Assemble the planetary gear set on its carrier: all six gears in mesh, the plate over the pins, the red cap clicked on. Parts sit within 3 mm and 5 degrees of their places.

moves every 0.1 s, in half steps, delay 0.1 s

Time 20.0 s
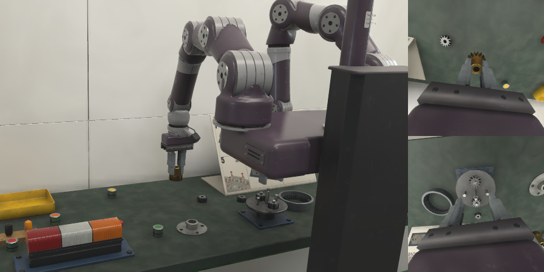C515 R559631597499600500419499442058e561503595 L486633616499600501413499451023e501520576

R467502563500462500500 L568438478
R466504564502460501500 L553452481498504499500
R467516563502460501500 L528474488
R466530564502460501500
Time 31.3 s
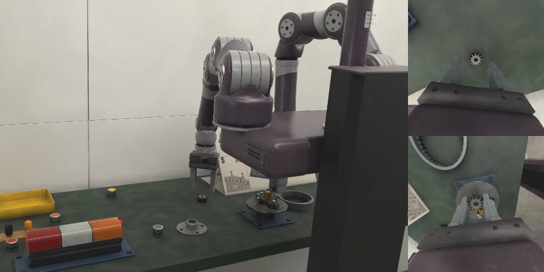C515 R566641603500600500546500411033e569514599 L507655627500600499402500519057e514545582

R501516496 L501534496
R501510496 L501518496
hold
hold
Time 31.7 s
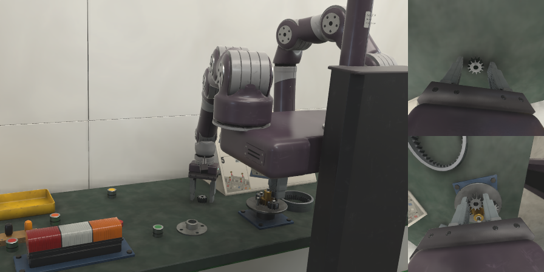C515 R566645602500600500545500411033e568518599 L507662627500600499402500519057e514553581

L501498498501500498460
L501500498501500498460
L500500497502500501460
L500498497502500501467
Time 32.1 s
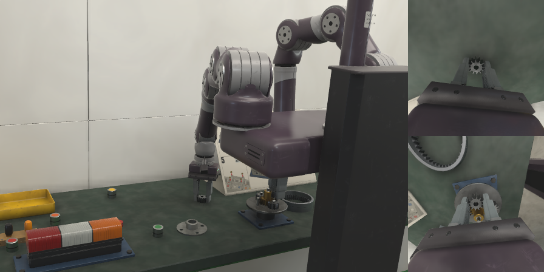C515 R566645602500600500545500411033e568518599 L507663627500600500402500519033e514553581

L500498497500500500500
hold
hold
hold
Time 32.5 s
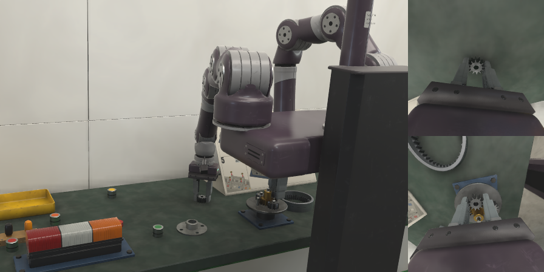C515 R566645602500600500545500411033e568518599 L507663627500600500402500519033e514553581

R501510498
R501522498
R500524497
R500518497500500500510
